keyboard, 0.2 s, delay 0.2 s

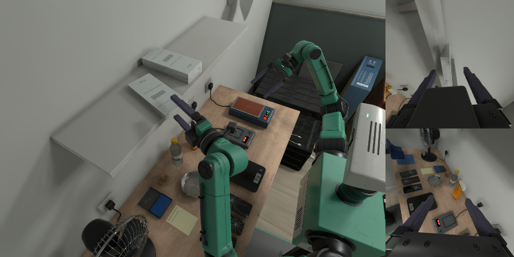R 277 619 746, -72 64 -27, -48 -19 85, 80. L -65 438 446, -60 0 80, 0 -100 0, 70. Camera 1945, -3 76 64, 100 4 0

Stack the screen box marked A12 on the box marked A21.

R> a2 f1 w2 L> a3 f1 w3
